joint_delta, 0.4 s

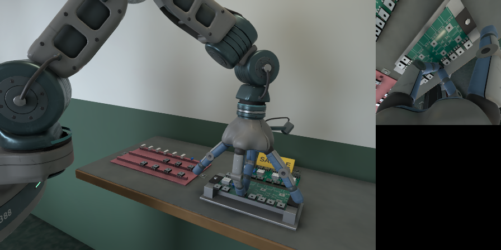R joints -9 -5 32 98 4 53 134, 616 102 54, -4 -6 -100, -55 -83 7, 2, tips 0 -10 157, 115 0 145, 0 11 157, -116 0 145. Torso joints 557. Base. Camera 455 -417 341, 6 96 -27, 100 -6 3

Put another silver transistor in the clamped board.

R500500500500500500500510t500494500i508500493m500505500r492500493 B500500500
